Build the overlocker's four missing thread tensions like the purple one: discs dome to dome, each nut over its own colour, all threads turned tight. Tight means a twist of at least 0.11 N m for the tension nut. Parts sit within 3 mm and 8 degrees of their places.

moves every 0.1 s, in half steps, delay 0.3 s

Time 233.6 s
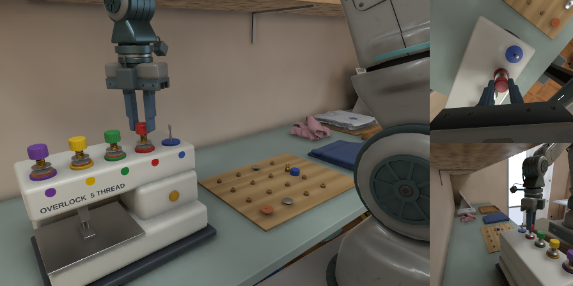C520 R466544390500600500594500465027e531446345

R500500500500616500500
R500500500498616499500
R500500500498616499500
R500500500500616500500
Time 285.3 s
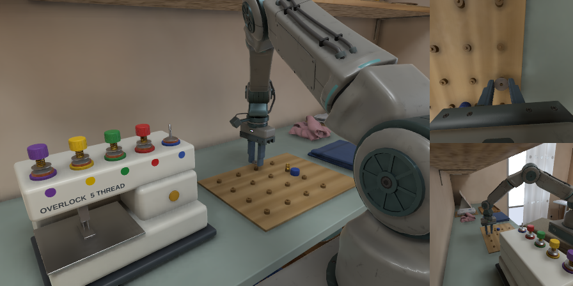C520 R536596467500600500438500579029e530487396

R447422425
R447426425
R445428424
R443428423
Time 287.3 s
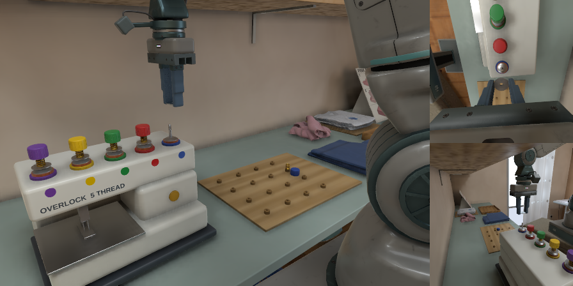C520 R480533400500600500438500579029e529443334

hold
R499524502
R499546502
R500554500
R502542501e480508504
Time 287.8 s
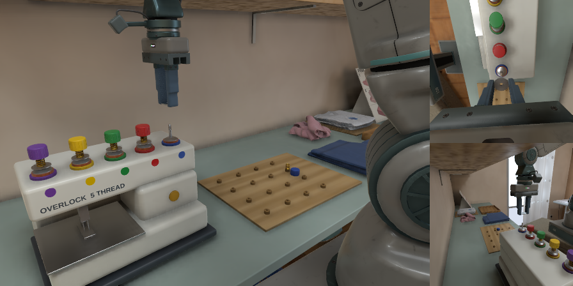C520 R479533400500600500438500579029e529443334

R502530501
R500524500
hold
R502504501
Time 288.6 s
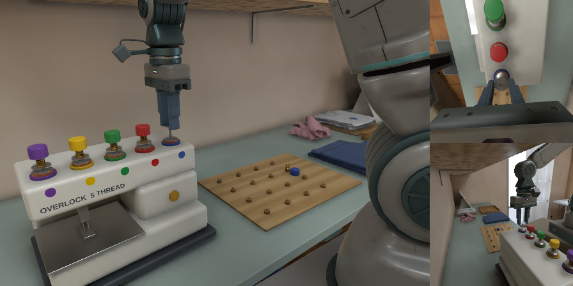C520 R479545400500600500438500579029e524446336

R500536500
R500520500
R502508501
R500502500
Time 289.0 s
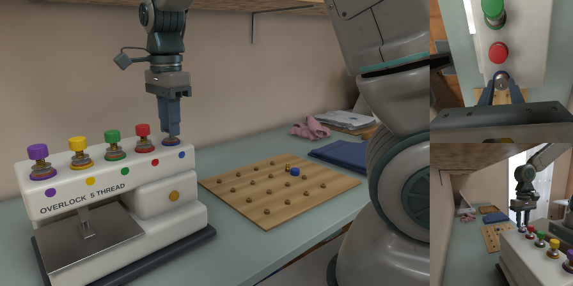C520 R479549400500600500438500579029e523446337

hold
hold
R500502500500500500511
hold
hold
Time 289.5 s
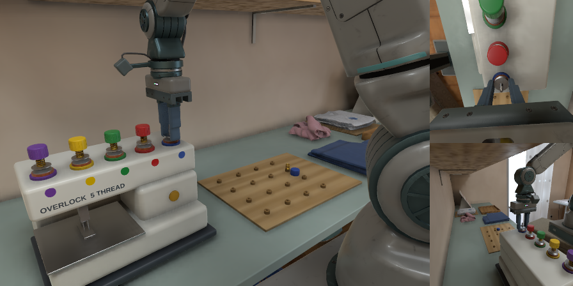C520 R479551400500600500438500579029e522447337

hold
R500490500
R500476500
R502456501500498500500
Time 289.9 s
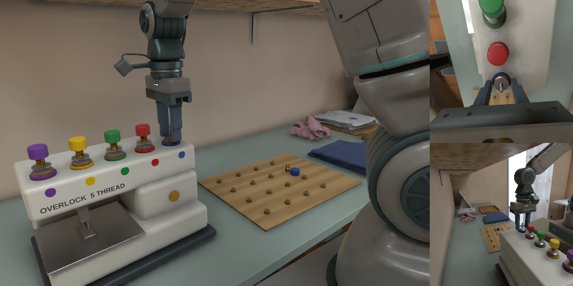C520 R479551400500600500438500579040e522447337

R507436503500496500500
R526436516500486500488
R555452534500472500500
R578484551498462499500
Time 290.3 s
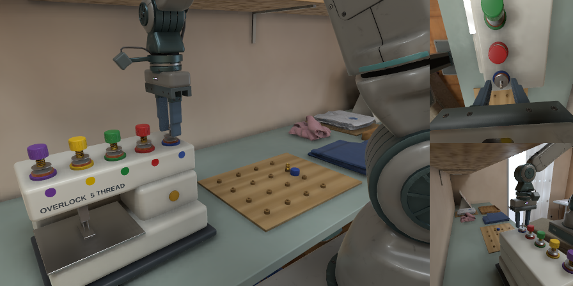C520 R479547400500600500438500578040e523446336

R585514564500460500500
R586540566500460500500
R584554567500458500500
R583562564500458500500
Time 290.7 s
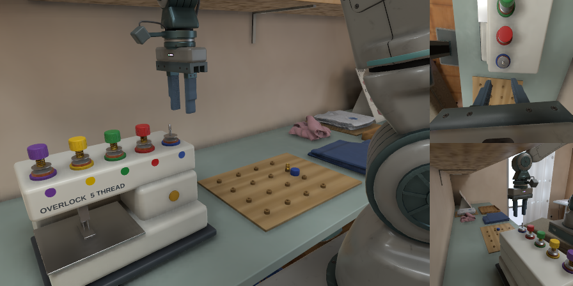C520 R488537406500600500426500567038e530444336

R580566565502458501500
R581566564502460501500
R582564566503460499500
R580564565501460498500
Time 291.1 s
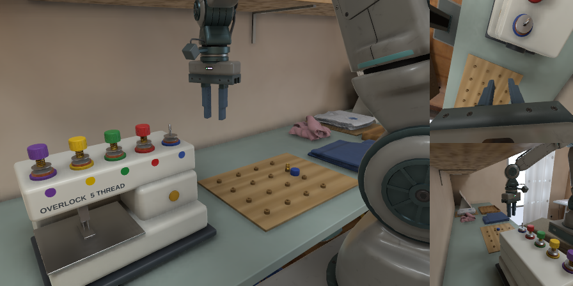C520 R507549420500600499408500540028e530447349

R580566565501460498500
R581566564500460500500
R581566564502460501500
R580566565502460501500
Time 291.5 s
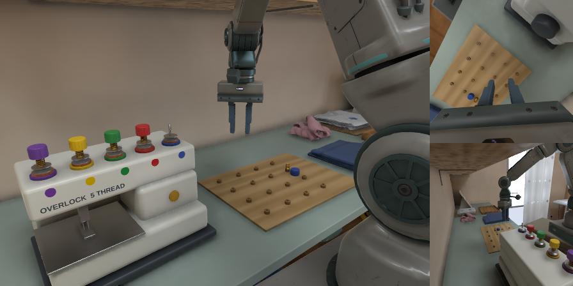C520 R523562433500600499401500513028e532454364

R578566565502460501500
R580566565500460500500
R581564564503460499500
R576560559503462499500
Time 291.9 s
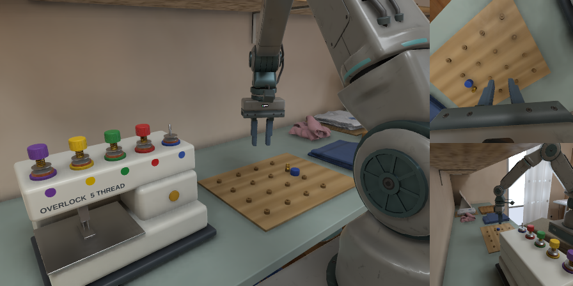C520 R540575447500600500401500485028e539464379

R564552552502468501500
R550540540500476500500
R537528530500482500500
R520516518
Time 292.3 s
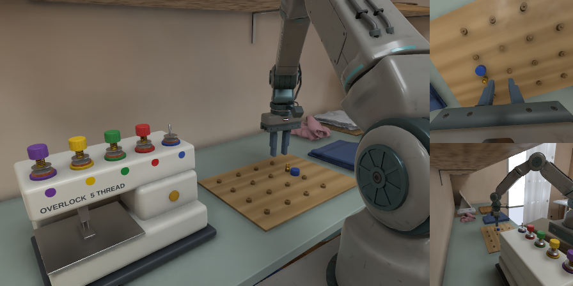C520 R555588459500600500409500459028e549475392

R510508507502496501500
hold
hold
hold
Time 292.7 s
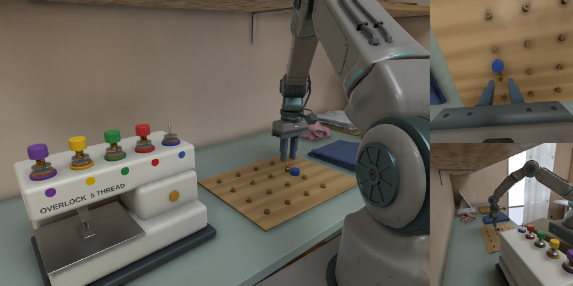C520 R562594464500600499414499450028e553480396

hold
hold
R498518499
R498538499
R500540500
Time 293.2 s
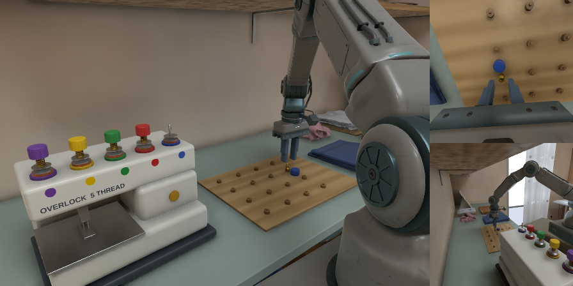C520 R562594464499600500414500449028e553480396

R500524500
R500510500501500498500
hold
hold
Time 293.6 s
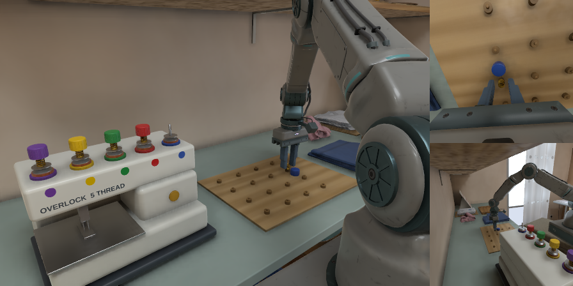C520 R562600464500600500414500449028e553484398

R500498500500500500479
hold
hold
R500500500
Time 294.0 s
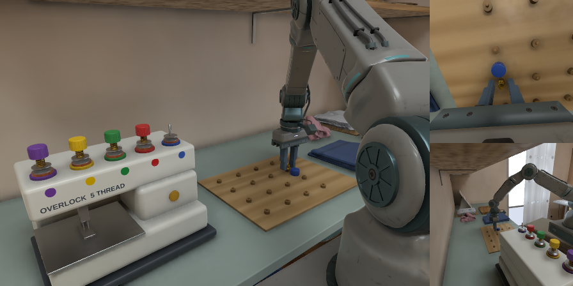C520 R562601464500600500414500449016e553484398

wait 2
R500490500
R498478499
R493460492500508500500
R482446483500518500500
R460430468500528500500
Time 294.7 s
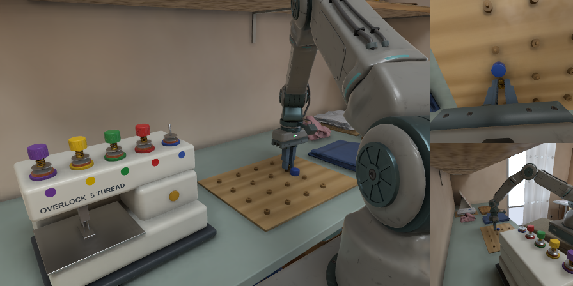C520 R562599464500600500414500449013e553483397

R440424453500534500500
R428426441498538499500e443436436
R426432437497540501500e443440432
R422434435497538501500
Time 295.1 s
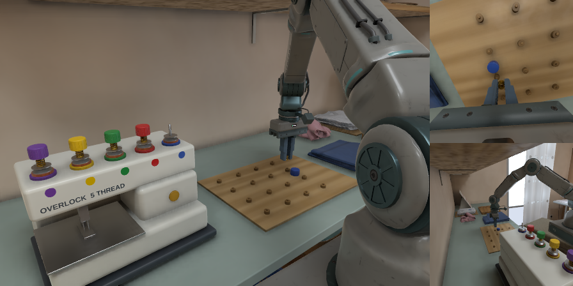C520 R556588460500600501408500462013e547472389

R422436435500538500500
R422436435498538499500
R422438435498538499500
R422438435497538501500
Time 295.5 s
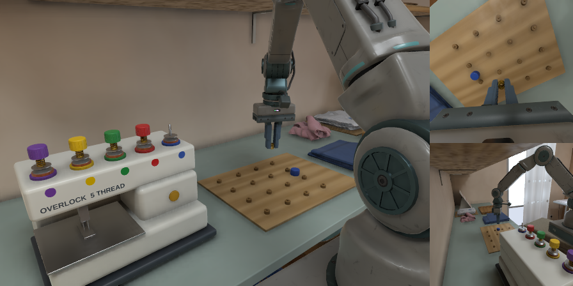C520 R541574447500600500401500488013e537460375

R422438435499538502500
R422436435500538500500
R422438435498538499500
R420438435498538499500
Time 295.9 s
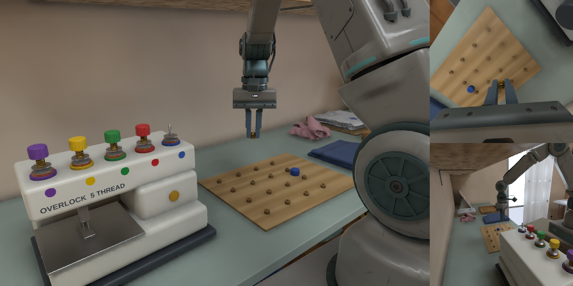C520 R527563436500600500401500511013e532454363

R421438437500540500500
R422438435500540500500
R420440435499540502500
R417444436497538501500
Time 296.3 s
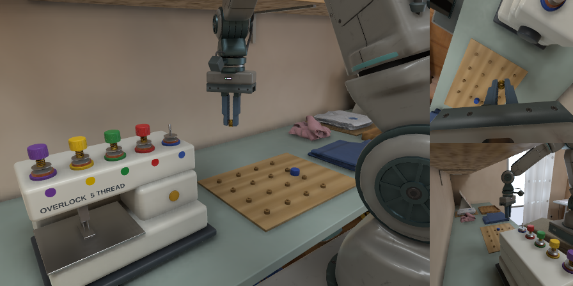C520 R511550423500600500407500537013e530447349

R417452437498538499500
R421470446498536499500
R432486457500530500500
R450500470499522502500
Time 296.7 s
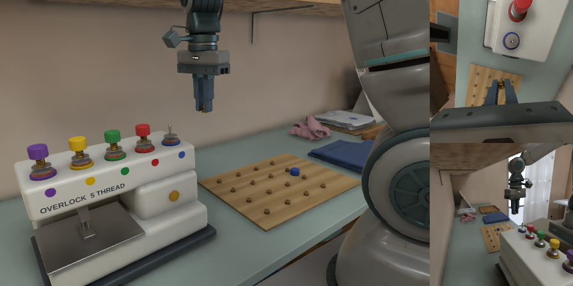C520 R495538410500600500421500561013e531444338

R465504481500516500500
R482504492
R493502497500502500500
hold
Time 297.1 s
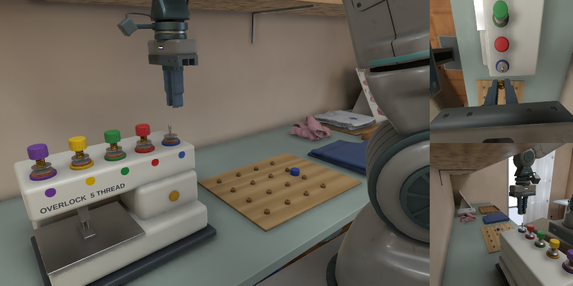C520 R480534400500600500436500577013e528444334

R502500501
hold
hold
R500512500
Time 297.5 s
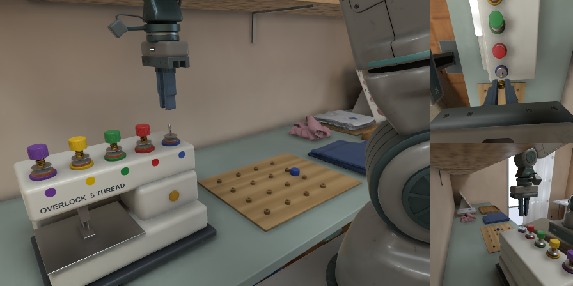C520 R479534399500600500438500579013e528444334

R500526500
R500536500
R499536502
R500534500
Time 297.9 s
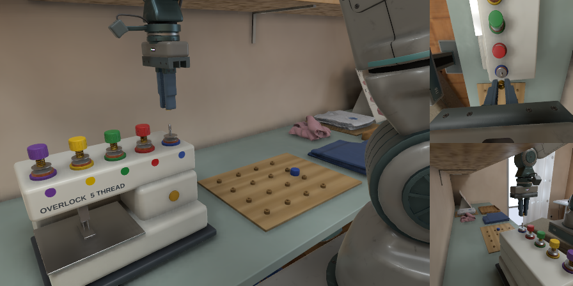C520 R479536400500600500438500579013e527444334

R500532500
R500530500
R502528501
R500522500
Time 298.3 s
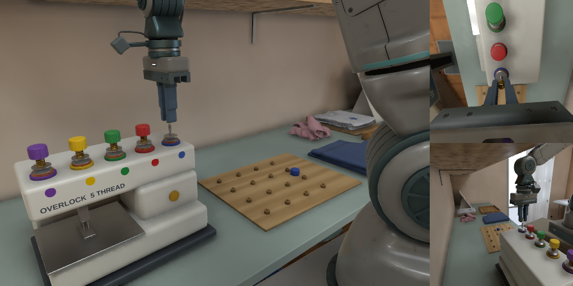C520 R478543400500600500438501579013e524446336

R500516500
hold
R500502500
hold
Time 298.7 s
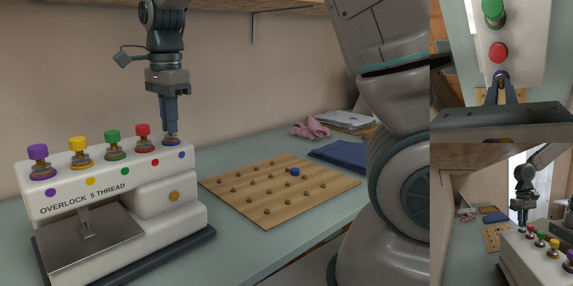C520 R479548400500600500438500579013e523446337

hold
R500500500500500500511
hold
hold
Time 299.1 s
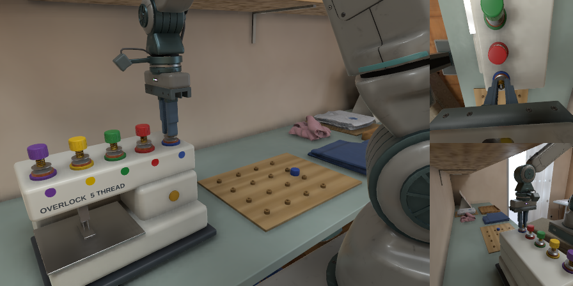C520 R479549400500600500438500579013e522447337

hold
R500492500
R500478500
R505458503500498500500
R515440507500494500500
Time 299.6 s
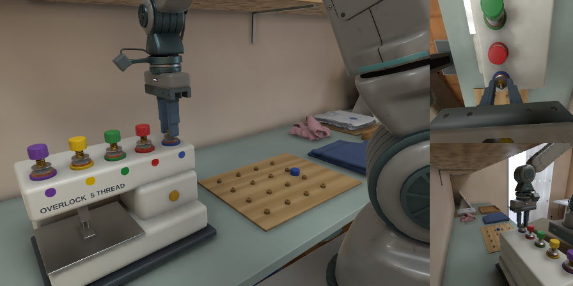C520 R479549400500600500438500579024e522447337

R538444522500486500516
R568468543500480500500
R588502558500476500500
R592530562500474500500
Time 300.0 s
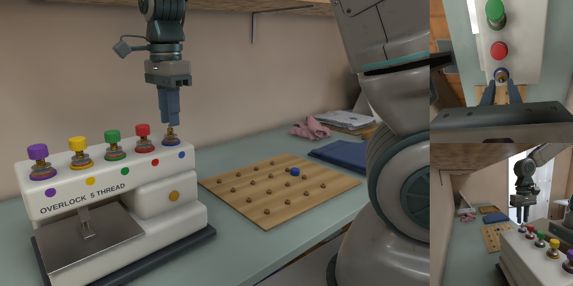C520 R480540401500600500436500577024e528444335

R589548561500474500500
R586556557500474500500
R584560556502474501500
R584562556502474501500
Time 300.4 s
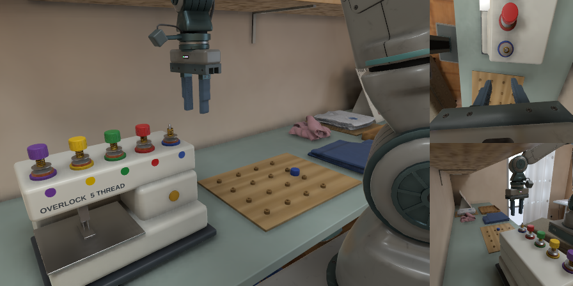C520 R495540410500600500425500566040e531444339

R584564556500476500500
R583562558501476498500
R581562557501476498500
R582562556502474501500
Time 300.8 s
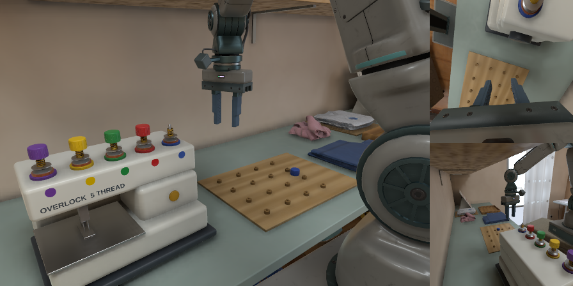C520 R512552421500600500415500552040e531447349

R582564556502476501500
R582562556502476501500
R580562557500476500500
R582564556501476498500
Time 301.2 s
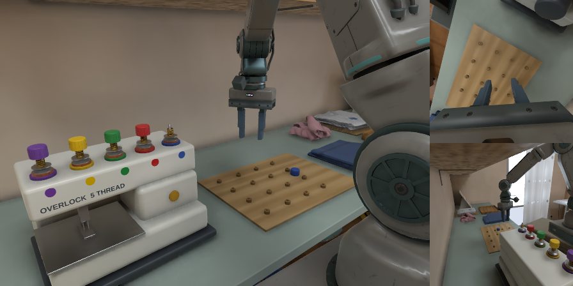C520 R529564433500600499407500536040e532453362

R582566556501476498500e532552570
R582564556502476501500e538554566
R575558552502476501500e543554559
R567552546502480501500
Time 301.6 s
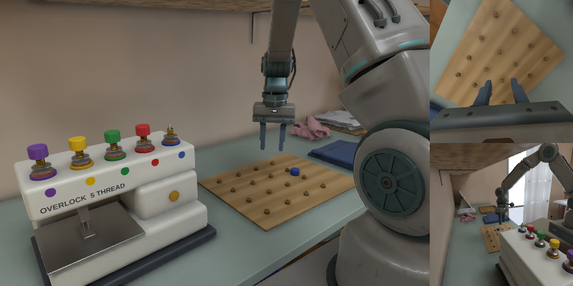C520 R546577444500600499402500520040e538462377

R552538535501484498500
R537526524501490498500
R520516514500494500500
R508508506502498501500
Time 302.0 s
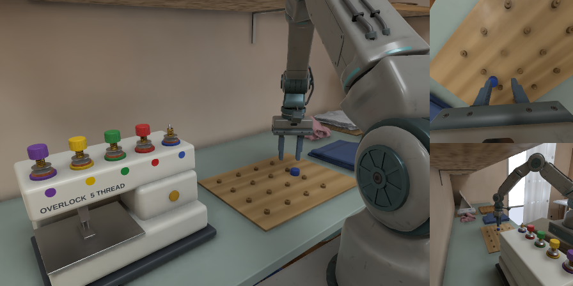C520 R561589454500600500400500504040e547473390

hold
R500498500
hold
R500504500
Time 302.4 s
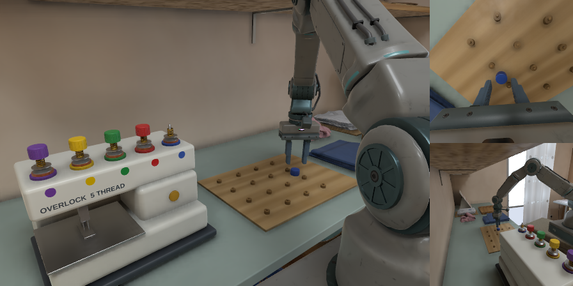C520 R566594458500600500400500499040e550477393

R501526498
R501546498
R501546498
R500528500
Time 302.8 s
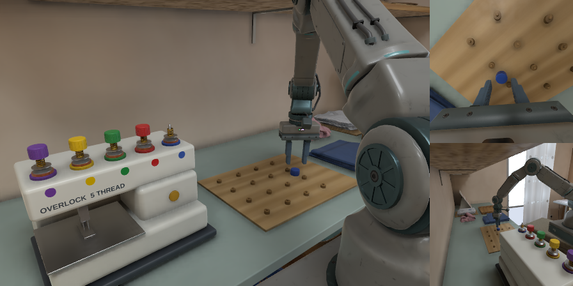C520 R566594458500600500400500499040e550477393

R500512500
R500504500
hold
R498498499500500500478
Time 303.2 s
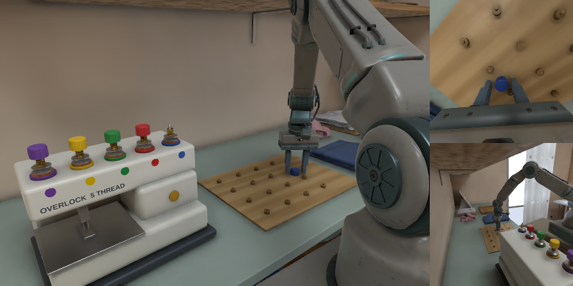C520 R566602458500600500400500499040e551481396

hold
R500500500
hold
hold
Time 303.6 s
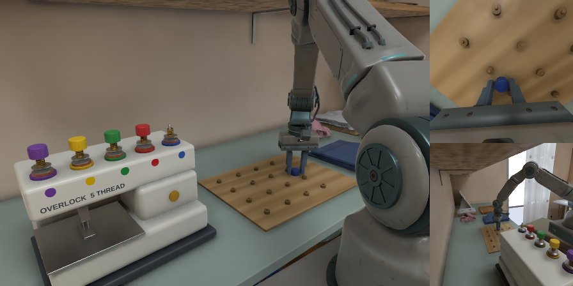C520 R566602458500600500400500499027e551482396

hold
R500490500
R498478499
R490458493500504500500
R479444484500510500500
R458430472500518500500
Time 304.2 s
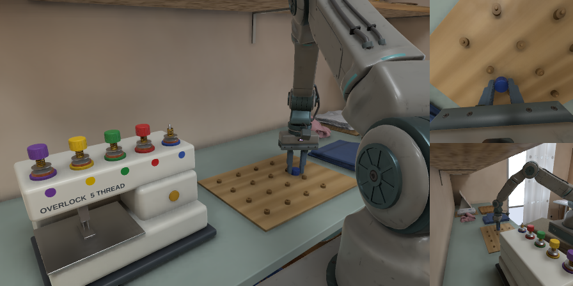C520 R566600458500600500400500499027e551480396

R438424458498524499500
R423426447498526499500
R419430443498524499500
R419434443500524500500
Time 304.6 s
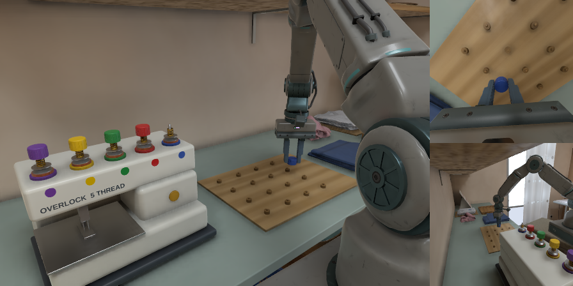C520 R560589454500600501400500508027e547474390

R418436444499524502500
R417438442497524501500
R417438442498524499500
R415436441500524500500
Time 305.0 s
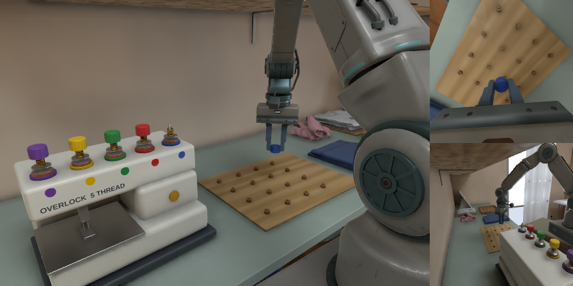C520 R542573441500600501404500527027e536459373

R415436441500526500500
R419438443499526502500
R417438442497524501500
R417438442498524499500
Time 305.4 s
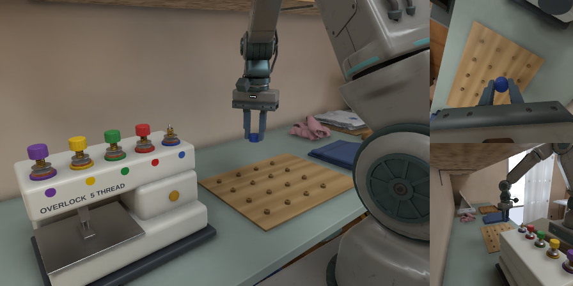C520 R527562431500600501409500541027e532453361

R417438442498524499500
R416438444500526500500
R416438444500526500500
R414440443500524500500
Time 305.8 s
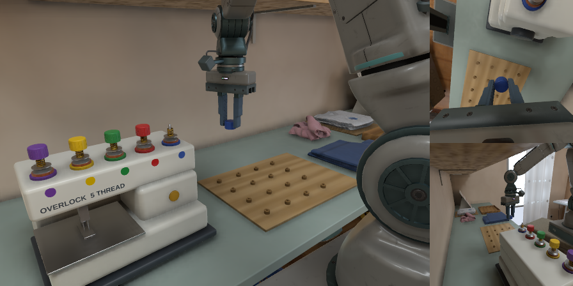C520 R508548418500600500419500558027e531446345

R414446443497524501500
R421454451499522502500
R431466459500518500500
R447478471500512500500
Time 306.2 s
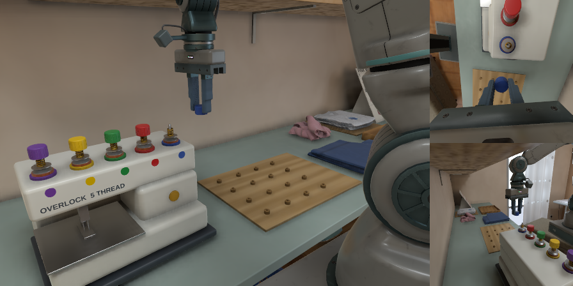C520 R493537408500600500429500570027e531444337

R462488482500508500500
R482494492
R495496497499502502500
hold
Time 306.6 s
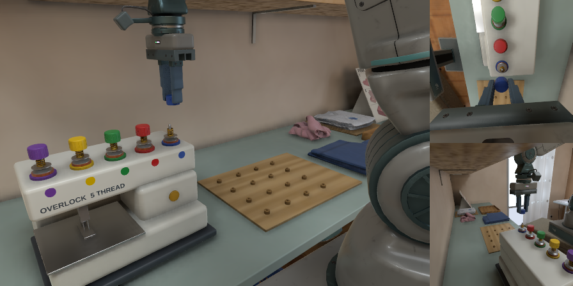C520 R480531400500600500437500578027e530443333

hold
hold
R500528500
R500552500
